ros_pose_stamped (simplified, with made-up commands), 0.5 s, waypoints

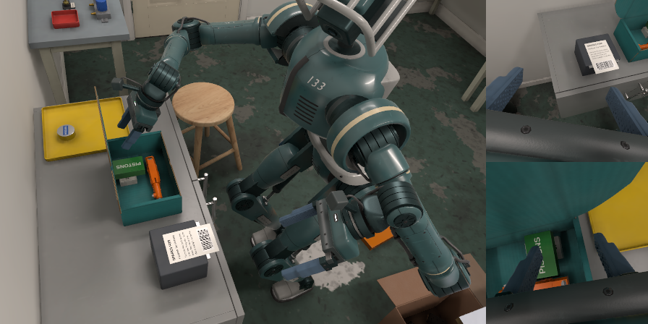R 561 -98 107, 54 0 -84, -1 -100 0, 69. L 325 399 257, 74 -20 -64, -37 -91 -15, 110. Base. Camera 590 692 906, -29 -59 -76, -94 33 11
right_pose: {position: {x: 0.5605, y: -0.0984, z: 0.1069}, orientation: {x: -0.959, y: 0.005, z: -0.283, w: 0.000}}
right_gripper: {position: 0.0687}
left_pose: {position: {x: 0.3247, y: 0.3995, z: 0.2575}, orientation: {x: 0.881, y: -0.207, z: 0.425, w: 0.012}}
left_gripper: {position: 0.1100}
base: {forward: 0.0000, left: 0.0000, turn_left: 0.000}

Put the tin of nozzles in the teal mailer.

right_pose: {position: {x: 0.5996, y: -0.2584, z: 0.1021}, orientation: {x: -0.959, y: 0.005, z: -0.282, w: 0.000}}
left_pose: {position: {x: 0.3247, y: 0.3995, z: 0.2575}, orientation: {x: 0.881, y: -0.206, z: 0.425, w: 0.012}}
base: {forward: 0.0000, left: -0.0001, turn_left: 0.000}
